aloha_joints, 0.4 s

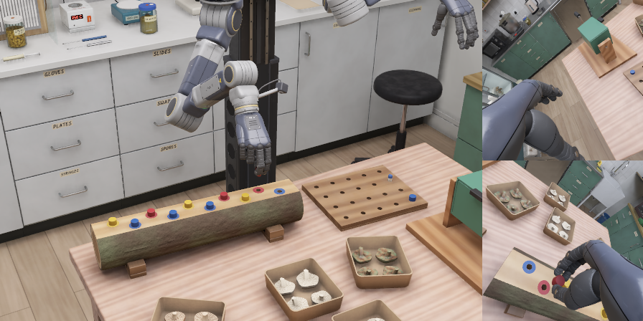R joints 54 45 -48 101 27 -92 19, 531 -333 1038, 0 0 -100, 98 -20 0, 12, tips 15 33 124, 24 61 125, 6 60 125, -10 42 57, -21 41 52. L joints -29 104 62 104 -74 -104 -71, 458 319 1237, 0 0 -100, -100 0 0, 96, tips 15 12 123, 21 -106 124, 4 -106 125, -13 -107 122, -28 -104 102. Torso joints 654. Base. Camera 1801 -1053 1915, -76 40 -51, 47 88 -1
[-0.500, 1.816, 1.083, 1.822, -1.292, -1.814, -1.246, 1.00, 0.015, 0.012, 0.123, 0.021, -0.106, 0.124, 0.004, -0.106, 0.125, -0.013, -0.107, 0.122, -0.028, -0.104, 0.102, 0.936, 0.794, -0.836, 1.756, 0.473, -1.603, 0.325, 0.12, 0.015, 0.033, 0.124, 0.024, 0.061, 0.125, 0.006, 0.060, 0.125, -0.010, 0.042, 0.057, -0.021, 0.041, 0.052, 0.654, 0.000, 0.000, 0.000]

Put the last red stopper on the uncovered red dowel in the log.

[-0.500, 1.816, 1.083, 1.822, -1.292, -1.814, -1.246, 1.00, 0.015, 0.012, 0.123, 0.021, -0.106, 0.124, 0.004, -0.106, 0.125, -0.013, -0.107, 0.122, -0.028, -0.104, 0.102, 0.947, 0.759, -0.851, 1.752, 0.450, -1.571, 0.313, 0.00, 0.015, 0.039, 0.122, 0.023, 0.058, 0.124, 0.007, 0.056, 0.124, -0.010, 0.043, 0.057, -0.021, 0.040, 0.053, 0.654, 0.000, 0.000, 0.000]
